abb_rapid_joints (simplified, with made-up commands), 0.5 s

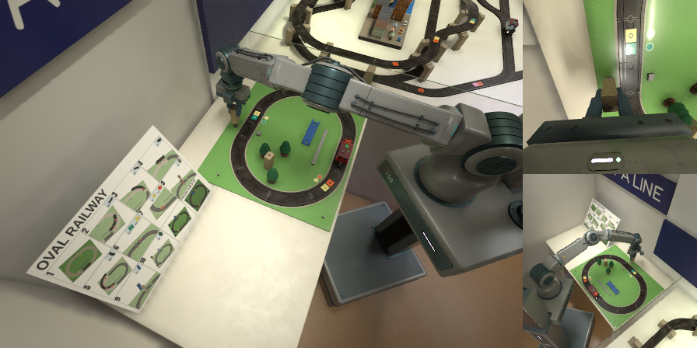R joints 30 79 -49 48 53 70 64, 540 -506 889, 1 1 -100, -77 64 0, 23. Torso joints 614. Base. Camera 652 192 1617, -16 -48 -86, -96 28 2
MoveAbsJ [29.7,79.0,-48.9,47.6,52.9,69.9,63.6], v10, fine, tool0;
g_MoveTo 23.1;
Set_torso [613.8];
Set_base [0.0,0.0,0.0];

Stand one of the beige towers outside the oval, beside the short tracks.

MoveAbsJ [30.0,80.3,-48.4,46.9,53.1,69.0,63.8], v30, fine, tool0;
g_MoveTo 13.5;
